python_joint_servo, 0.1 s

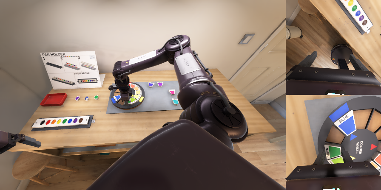R joints 99 46 -120 94 -66 4 -93, 495 -262 46, 0 0 -100, 77 -64 0, 49. L joints 136 45 -132 112 -72 26 150, 454 236 227, 0 0 -100, 0 -100 0, 110. Torso joints 771. Base. Head -44 50. Camera 112 -54 628, 46 -45 -77, -69 -72 0
right.servo_j([1.723, 0.809, -2.092, 1.648, -1.152, 0.069, -1.618])
right.gripper.move(0.049)
left.servo_j([2.372, 0.780, -2.299, 1.955, -1.263, 0.455, 2.613])
left.gripper.move(0.110)
torso.move(0.771)
base.move(0.000, 0.000, 0.000)
head.move(-0.767, 0.874)

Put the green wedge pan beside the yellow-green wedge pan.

right.servo_j([1.719, 0.807, -2.093, 1.645, -1.150, 0.069, -1.620])
right.gripper.move(0.061)
left.servo_j([2.372, 0.779, -2.299, 1.953, -1.263, 0.455, 2.612])
head.move(-0.765, 0.874)
